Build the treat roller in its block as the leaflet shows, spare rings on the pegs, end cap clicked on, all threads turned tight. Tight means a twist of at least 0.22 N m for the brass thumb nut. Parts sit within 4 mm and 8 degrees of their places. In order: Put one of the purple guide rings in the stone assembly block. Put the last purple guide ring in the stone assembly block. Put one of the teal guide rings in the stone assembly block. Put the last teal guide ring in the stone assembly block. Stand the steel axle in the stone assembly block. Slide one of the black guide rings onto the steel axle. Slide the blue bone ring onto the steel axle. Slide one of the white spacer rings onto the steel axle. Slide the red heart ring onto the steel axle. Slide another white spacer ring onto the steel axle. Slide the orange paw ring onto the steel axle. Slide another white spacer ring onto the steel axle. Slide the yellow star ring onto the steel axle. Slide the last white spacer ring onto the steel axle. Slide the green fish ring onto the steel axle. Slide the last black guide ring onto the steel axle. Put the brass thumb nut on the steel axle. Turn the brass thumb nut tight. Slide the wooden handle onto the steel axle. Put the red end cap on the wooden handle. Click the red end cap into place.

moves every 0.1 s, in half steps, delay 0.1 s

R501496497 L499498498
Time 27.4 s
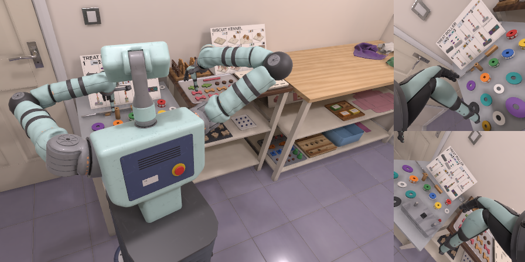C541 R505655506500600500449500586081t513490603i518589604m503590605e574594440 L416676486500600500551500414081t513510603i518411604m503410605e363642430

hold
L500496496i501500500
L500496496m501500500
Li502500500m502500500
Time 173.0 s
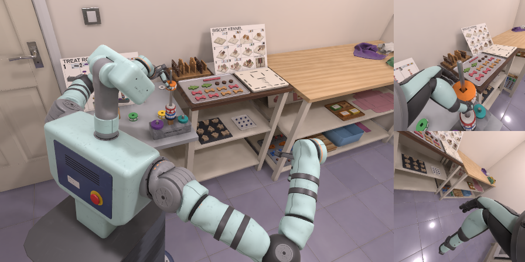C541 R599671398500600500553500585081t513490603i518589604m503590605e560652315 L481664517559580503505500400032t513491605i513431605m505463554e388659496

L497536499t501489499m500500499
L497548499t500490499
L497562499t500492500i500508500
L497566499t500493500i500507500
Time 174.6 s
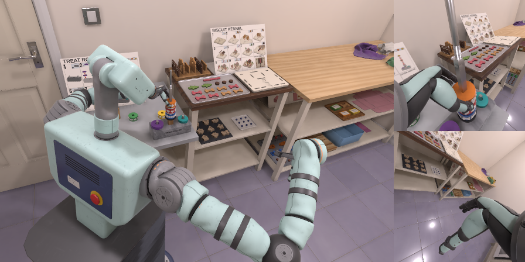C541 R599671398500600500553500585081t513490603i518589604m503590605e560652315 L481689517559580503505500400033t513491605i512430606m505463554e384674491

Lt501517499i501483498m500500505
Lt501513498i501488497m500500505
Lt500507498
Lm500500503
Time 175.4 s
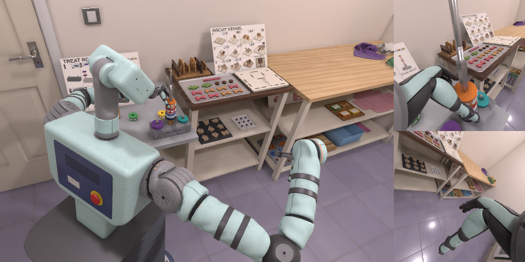C541 R599671398500600500553500585081t513490603i518589604m503590605e560652315 L479688517559581503505500400056t513508604i513417606m505463562e383674491

L440486494500504500500t500487489i500508489
L437498489500512500500t500489492i500503496
L446510481501524502500t500489498i500508500m500500498
L456516478501532502500t500499496i500502496m500501500
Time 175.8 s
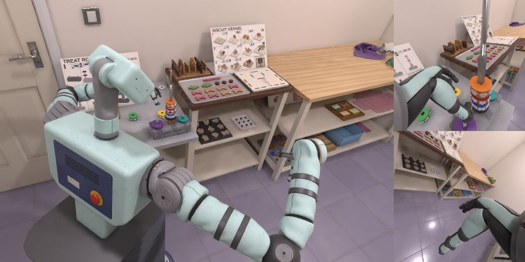C541 R599670398500600500553500585081t513490603i518589604m503590605e560652315 L467687514559581499498500400034t513492596i513428597m505463562e370670488

L461518478501536502500t500498499i500502499
L462520477504536503500t500491497i501508498m500500498
L463520475503536501500t500502497i500498497m500499500
L463520475503536501500t500497500i501504498m500500499
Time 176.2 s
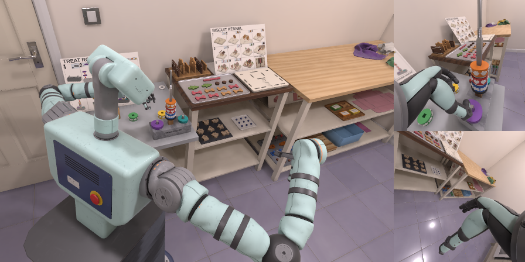C541 R599671398500600500553500585081t513490603i518589604m503590605e560652315 L459692509556582486472502404025t513486594i513435595m505464561e356666482

L464518476503536501500t500507499i499494498m500500502
L464518476501536502500t500504499m500500501
L464520476502538504500
L463520475504538503500
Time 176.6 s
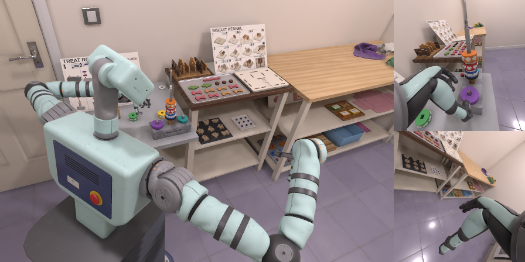C541 R599670398500600500553500585081t513490603i518589604m503590605e560652315 L451696503549583472447503415031t513491593i513431593m505463562e346659476

L463520475503536501500
L464520476503536501500
L466520475504536503500
L466518475504536503500
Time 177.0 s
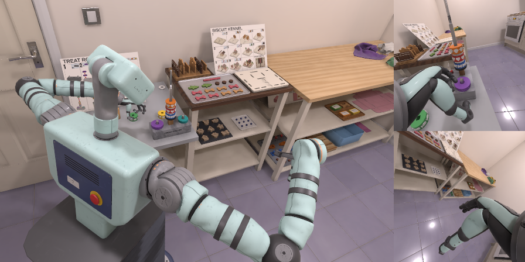C541 R599670398500600500553500585081t513490603i518589604m503590605e560652315 L443702497539584462426504433033t513492592i512430593m505463562e342653473

L465518474504538503500
L465520474503538501500
L467520473503536501500
L465518474504536503500
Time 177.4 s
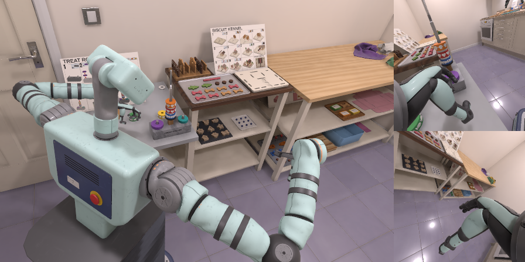C541 R599670398500600500553500585081t513490603i518589604m503590605e560652315 L436706491526586455410505456033t513492592i512430593m505463562e339656470

L465518474502538504500
L467520473501536502500
L467520473503536501500
L465520474504536503500
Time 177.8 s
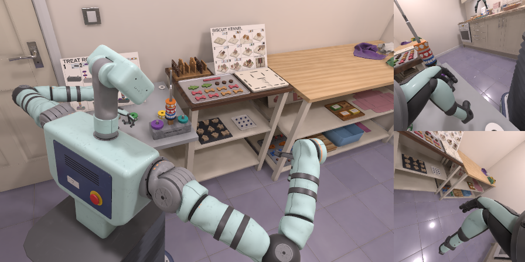C541 R599670398500600500553500585081t513490603i518589604m503590605e560652315 L428711485512587452402504482033t513492592i512430593m505463562e338660468

L465520474502536504500
L464520472502536504500
L467520473504536503500
L467528473504536503500
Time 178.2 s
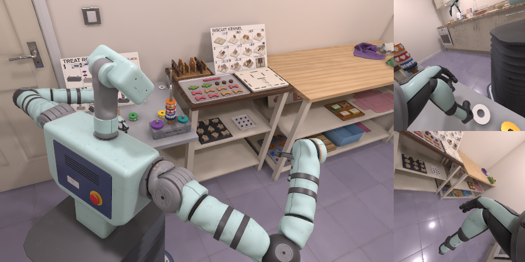C541 R599670398500600500553500585081t513490603i518589604m503590605e560652315 L420716479498588453401503510033t513492592i512430593m505463562e338662467

L468540474504534503500
L475546479501526502500
L484546488501516502500
L493534495
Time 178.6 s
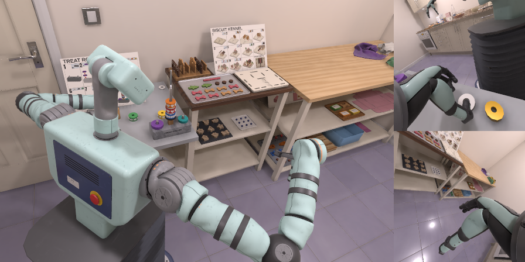C541 R599670398500600500553500585081t513490603i518589604m503590605e560652315 L414726475486589456405501532033t513492592i512430593m505463562e340667467

L498516496
hold
hold
L497496499
L497506499
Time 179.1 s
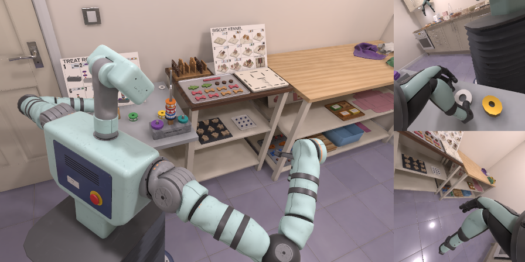C541 R599670398500600500553500585081t513490603i518589604m503590605e560652315 L414730474485589456406501533033t513492592i512430593m505463562e340670467

L498524501502502499500
L498534501
L498532501
L497522499
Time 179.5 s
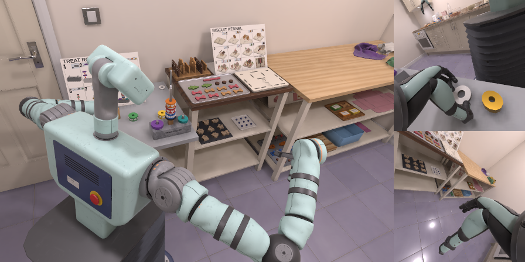C541 R599670398500600500553500585081t513490603i518589604m503590605e560652315 L414734475485589457406501534033t513492592i512430593m505463562e341673466

hold
hold
Lt499500500
hold
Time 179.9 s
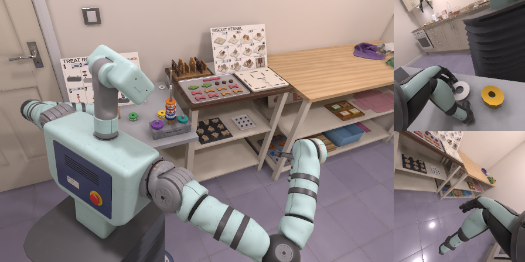C541 R599671398500600500553500585081t513490603i518589604m503590605e560652315 L414737475485589457406501534033t513492592i512430592m505463562e342675466

Lt500495499i501504499
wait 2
Lt500495500i500505500
L499498498t500499500i500501500
Lt499498499i500503499m500500499
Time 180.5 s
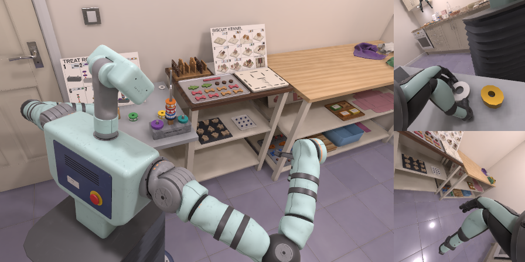C541 R599670398500600500553500585081t513490603i518589604m503590605e560652315 L413737475485589457406501534027t514488591i513434592m505463562e342675466

Lm500500497
Lt500497499
L497492499t500497500m500500497
L499480498
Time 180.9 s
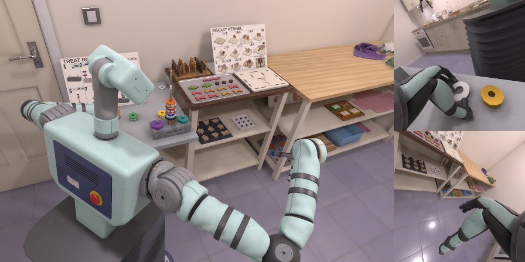C541 R599670398500600500553500585081t513490603i518589604m503590605e560652315 L414738475485589457406501534026t513487590i513434591m505463560e342675466

L500464500t500498500m500500497
L501446502499498498500
L507436508499496498500
L518430520500492500500
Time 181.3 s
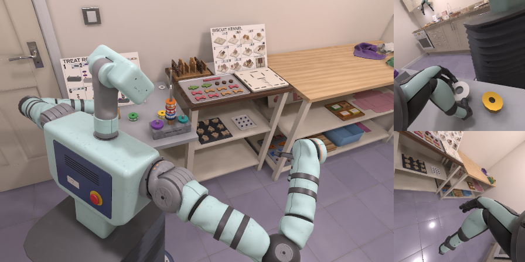C541 R599670398500600500553500585081t513490603i518589604m503590605e560652315 L414730475486589457406501533026t513487591i513434591m505463557e341670467

L530426534500490500500
L537420543500486500500
L542414548500484500500
L543412549500484500500
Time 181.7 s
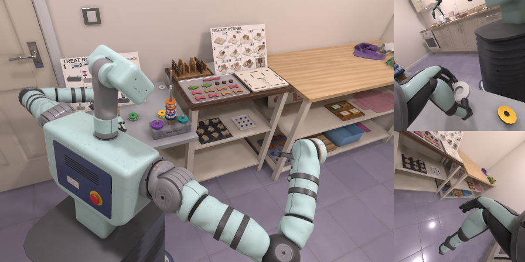C541 R599670398500600500553500585081t513490603i518589604m503590605e560652315 L420714482489589456403501526026t513487591i513434591m505463557e342663472

L543414549499484498500
L545414548499482498500
L545412548500482500500
L543412549500484500500
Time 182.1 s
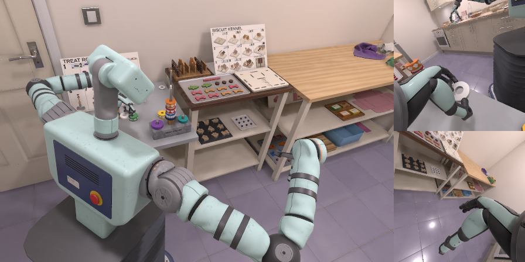C541 R599670398500600500553500585081t513490603i518589604m503590605e560652315 L430695493495589455401501513026t513487591i513434591m505463557e349657479

L543414549500484500500
L544414547502484499500
L544414547502482499500
L544414547501482497500
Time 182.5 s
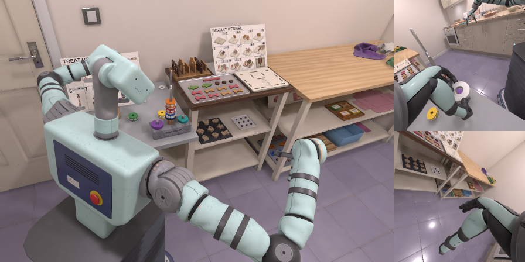C541 R599670398500600500553500585081t513490603i518589604m503590605e560652315 L440676505500589455400500501026t513487591i513434591m505463557e358652486

L547414547501482497500
L555418545500482500500
L563424541500482500500
L573432533502482499500
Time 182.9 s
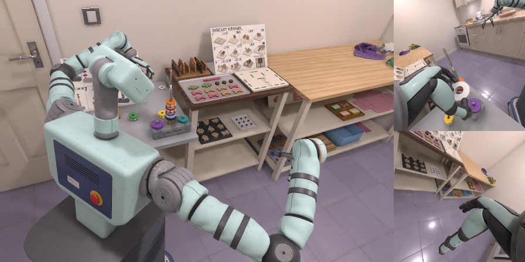C541 R599670398500600500553500585081t513490603i518589604m503590605e560652315 L451658516506589454401501488026t513487591i513434591m505463557e371645493

L581442526502482499500
L587450521502482499500
L582462512502484499500
L565476506502488499500
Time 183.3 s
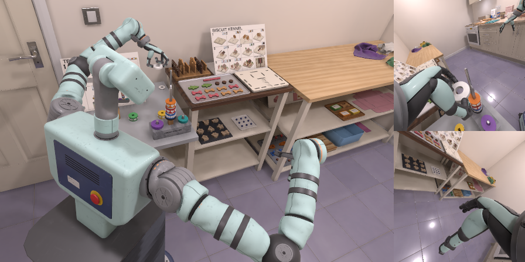C541 R599670398500600500553500585081t513490603i518589604m503590605e560652315 L469645523512589455403500475026t513487591i513434591m505463557e389638497

L540488503502492499500
L514496501
hold
hold
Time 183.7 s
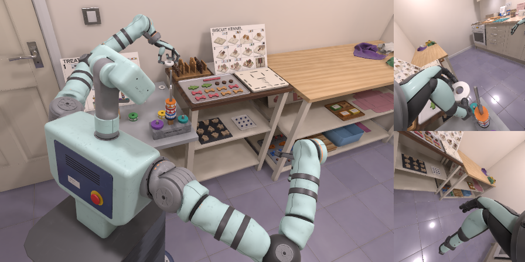C541 R599671398500600500553500585081t513490603i518589604m503590605e560652315 L479642524514589457405500469026t513487591i513434591m505463557e398635498

hold
hold
L503500485
L508500473
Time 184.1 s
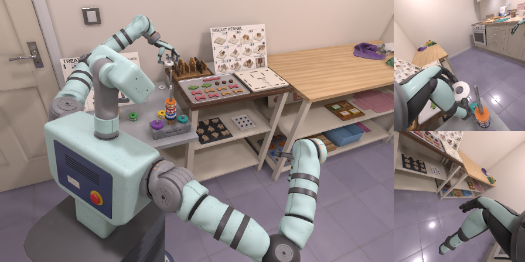C541 R599671398500600500553500585081t513490603i518589604m503590605e560652315 L479642524515589457405501469026t513487591i513434591m505463557e397636498

L507500467498500501500
L507500467
L506498474497500499500
L502500483
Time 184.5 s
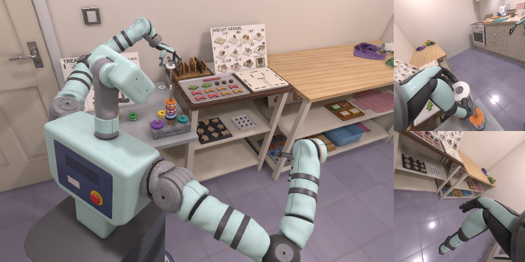C541 R599671398500600500553500585081t513490603i518589604m503590605e560652315 L481643518514589456405500469026t513487591i513434591m505463557e396637498

L500508491498500501500
L498516496
L497524499
L496530500
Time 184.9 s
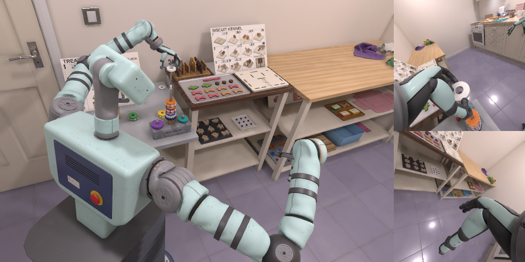C541 R599671398500600500553500585081t513490603i518589604m503590605e560652315 L482645515514588455405499469026t513487591i513434591m505463557e395638498

L496544500
L497558499
L497566499
L497566499
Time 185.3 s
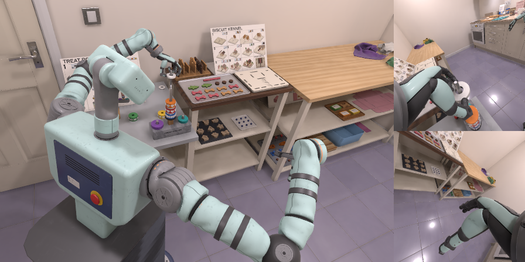C541 R599671398500600500553500585081t513490603i518589604m503590605e560652315 L482655516514588455405499469026t513487591i513434591m505463557e393644498

L497554499
L497540499
L496530497
L496528497
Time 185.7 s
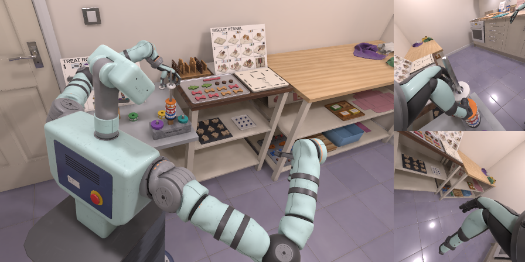C541 R599670398500600500553500585081t513490603i518589604m503590605e560652315 L482668516514588455405499469026t513487591i513434591m505463557e391651497

L499534498
L497546499
L497552499
L497554499
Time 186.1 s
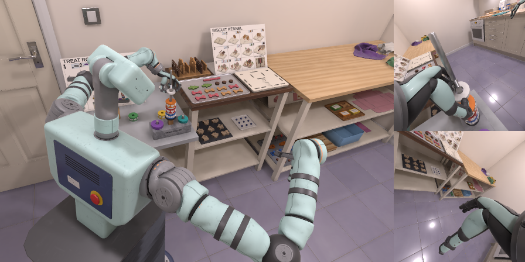C541 R599671398500600500553500585081t513490603i518589604m503590605e560652315 L482676516514588455405499469026t513487591i513434591m505463557e390656497

L497544499
L497530499
L497514499
hold
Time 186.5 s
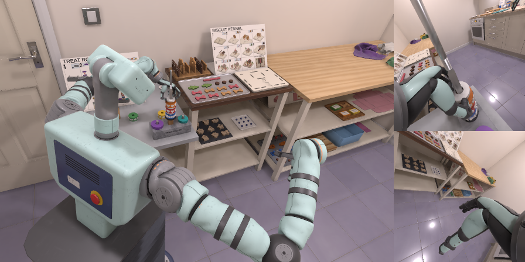C541 R599670398500600500553500585081t513490603i518589604m503590605e560652315 L482687516514588455405499469026t513487591i513434591m505463557e390661496

hold
hold
Lt501498500i500502501
Lt502501506i499497508m500500501
Lt501509512i498487513m500500503
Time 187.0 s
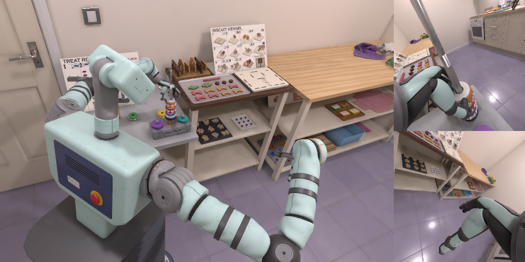C541 R599671398500600500553500585081t513490603i518589604m503590605e560652315 L482687516514588455405499469026t513487591i513434591m505463557e390662496

Lt498517513i498475509m500500505
Lt498521507i499482506m500500505
Lt501515502i502493501
Lt500508500i502500501
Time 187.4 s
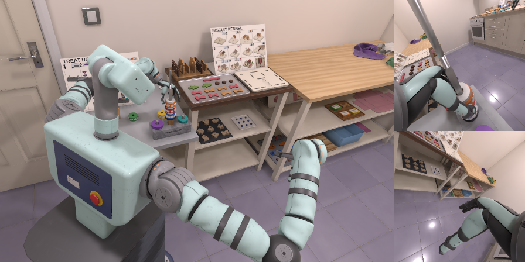C541 R599671398500600500553500585081t513490603i518589604m503590605e560652315 L482687516514588455405499469051t513502604i511412603m505463561e390662496

Li501498500
Lt499502500
L497496499t499496501i500505501
L495490512t500491501i500511502
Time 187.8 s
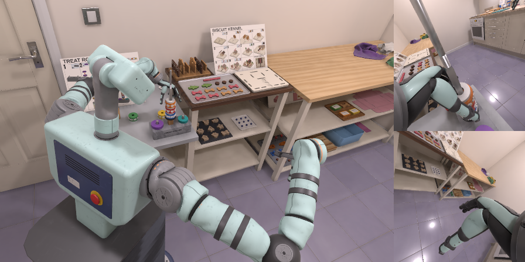C541 R599670398500600500553500585081t513490603i518589604m503590605e560652315 L482687516514588455405499469060t513509603i513411604m505463562e390662496

L490482528t500489501i500508501
L485486543t500497500i500506500
L479494553502498499500t500499500
L476516552502490499500
